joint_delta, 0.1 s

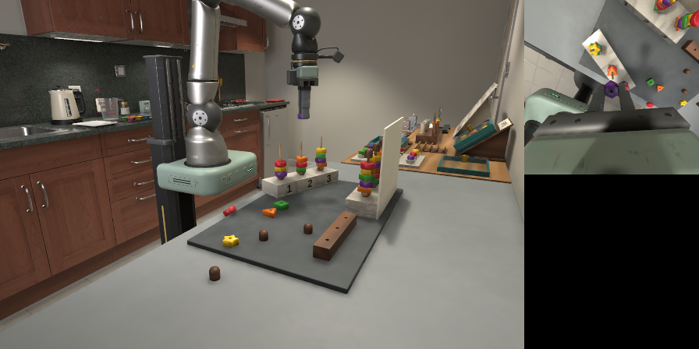R joints -23 1 -30 116 1 63 -43, 418 -47 218, 0 0 -100, 57 -82 0, 24. Torso joints 502. Base. Camera 761 -892 314, -47 84 -28, 87 49 -2

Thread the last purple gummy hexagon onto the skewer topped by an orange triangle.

R506509498519505474489498
